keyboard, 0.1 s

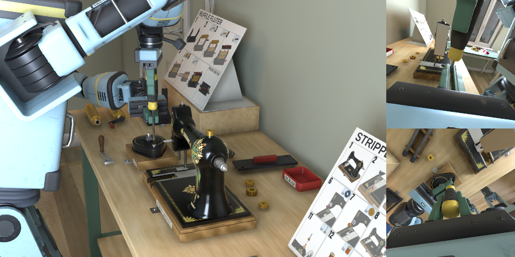R -117 464 1550, 0 100 -1, -8 -1 -100, 29. L -117 553 1550, 24 7 -97, -97 0 -24, 6. Base. Camera 696, 0 35 94, 100 0 0

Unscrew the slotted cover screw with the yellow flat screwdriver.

R> q11 x29
